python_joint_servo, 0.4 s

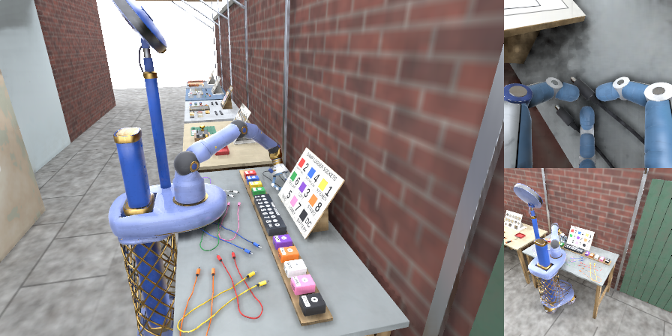R joints -38 69 -4 59 -30 70 -52, 580 218 847, 12 -55 -83, -18 81 -56, 23, tips 0 -20 133, 18 9 132, -17 9 132. Torso joints 577. Base. Camera 112 -1263 1618, 17 91 -38, 98 -19 -2
arm.servo_j([-0.659, 1.206, -0.064, 1.025, -0.518, 1.219, -0.902])
arm.gripper.move(0.023)
arm.move_thumb(0.000, -0.020, 0.133)
arm.move_index(0.018, 0.009, 0.132)
arm.move_middle(-0.017, 0.009, 0.132)
torso.move(0.577)
base.move(0.000, 0.000, 0.000)

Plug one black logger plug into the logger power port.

arm.servo_j([-0.659, 1.222, -0.066, 1.017, -0.520, 1.215, -0.900])
arm.gripper.move(0.012)
arm.move_thumb(0.000, -0.017, 0.132)
arm.move_index(0.011, 0.007, 0.132)
arm.move_middle(-0.011, 0.006, 0.132)
